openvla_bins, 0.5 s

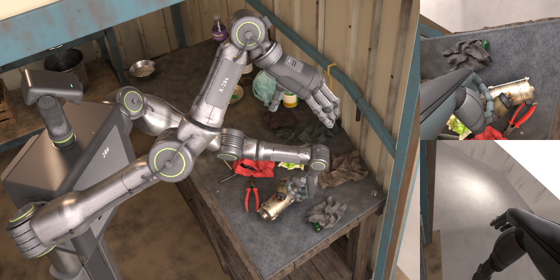R 213 -70 1213, 12 71 69, 94 15 -32, 114, tips 18 -13 147, 25 124 148, 5 125 149, -15 125 145, -33 123 122. L 311 198 2085, -66 20 72, -61 -70 -37, 0, tips 22 -45 128, 22 -65 130, 8 -53 75, -12 -51 67, -26 -50 61. Camera 1727, -13 -71 -70

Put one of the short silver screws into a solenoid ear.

128 128 128 128 128 128 255 128 128 128 128 128 128 128 128 128 128 128 128 128 128 128 126 129 131 120 138 144 0 128 128 128 128 128 128 128 128 128 128 128 128 128 128 128
